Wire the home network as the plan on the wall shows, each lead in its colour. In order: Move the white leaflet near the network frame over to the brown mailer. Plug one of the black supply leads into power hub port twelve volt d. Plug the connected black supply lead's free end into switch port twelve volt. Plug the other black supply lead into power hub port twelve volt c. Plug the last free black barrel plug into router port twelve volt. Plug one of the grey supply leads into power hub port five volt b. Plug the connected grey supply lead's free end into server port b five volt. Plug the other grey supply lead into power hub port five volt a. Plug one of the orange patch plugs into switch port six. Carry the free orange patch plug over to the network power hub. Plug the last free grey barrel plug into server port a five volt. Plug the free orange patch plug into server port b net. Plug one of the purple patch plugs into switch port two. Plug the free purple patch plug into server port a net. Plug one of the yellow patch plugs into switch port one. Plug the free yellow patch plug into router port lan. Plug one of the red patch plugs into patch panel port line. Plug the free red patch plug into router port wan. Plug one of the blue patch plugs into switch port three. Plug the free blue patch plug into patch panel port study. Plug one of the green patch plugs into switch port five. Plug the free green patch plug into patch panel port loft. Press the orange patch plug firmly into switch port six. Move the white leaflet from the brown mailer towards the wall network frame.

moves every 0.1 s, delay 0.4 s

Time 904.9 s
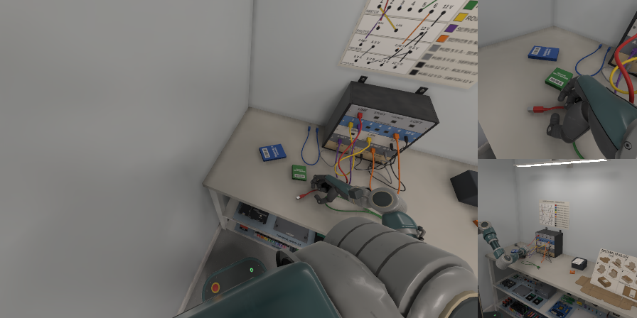C555 R569649317444583497494500600015t517526606i517568608m506544575r490540566l479539559e591604212

hold
hold
hold
R499500501
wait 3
R495502500500495501500t500501499i500498499
R491504499499489501500t500507498i501493497m500500498r500500498l500501499
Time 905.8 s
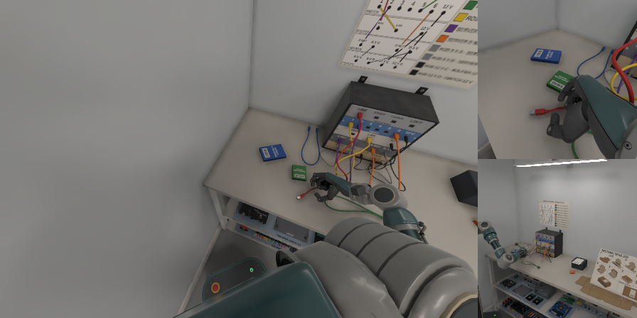C555 R569648318443582495491500600015t517526606i517568608m506544575r490540566l479539559e592604215

R488507499499484501500t500502500i500498500m500500499r499500500l500501500
R486507499500482501500t501507498i501494498m500500498r500500499l500500499
R485508499500481501500t500498501i500502501m500500501r500500501l500500501
R485508499500481501500
R488509499499485500500
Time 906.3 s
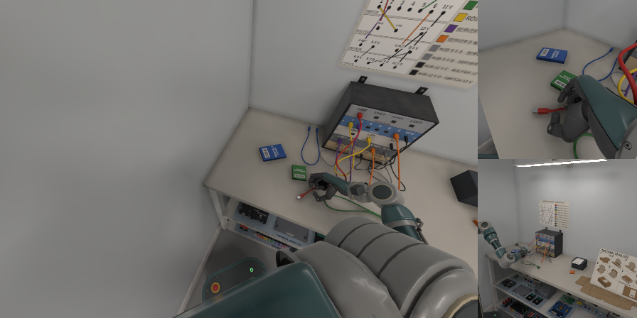C555 R567649317443581489482500598009t517530605i518564606m506544573r490540565l479539559e594604217

R491509499499490500500
R495510499500495500500
R497510499
R498509499
R499506500
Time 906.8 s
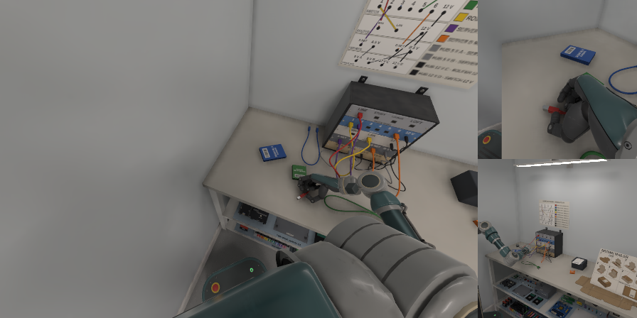C555 R561654316448581472453500588011t517529606i518565607m506544574r490540566l478539559e598605227

hold
R499505499
Rr500500501
Rl500500501
hold
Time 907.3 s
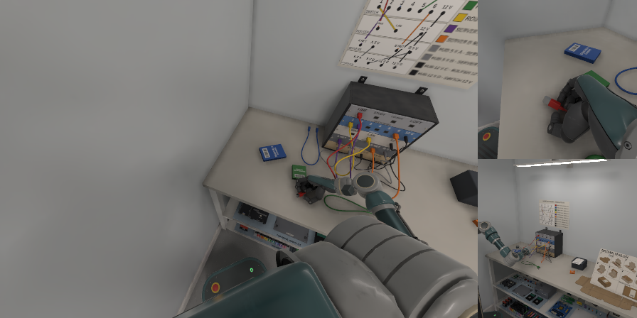C555 R560657316449581472451499587011t517529606i518565607m506544574r490540566l479539559e597606230

hold
R499504499r500501501
R499501499
R499497499l500500501
R500493500499504499500
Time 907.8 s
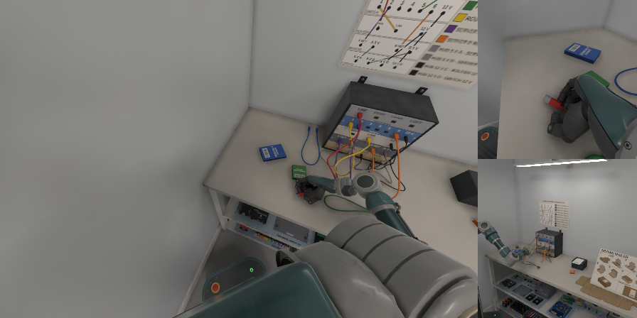C555 R560657316449582472451499587011t517529606i518565607m506544574r490540566l479539559e597606230

R501491500500508497500
R501491498501511495500
R501493498502513493500r500500499l500500499
R502494499503514492500
R502494500503513493500
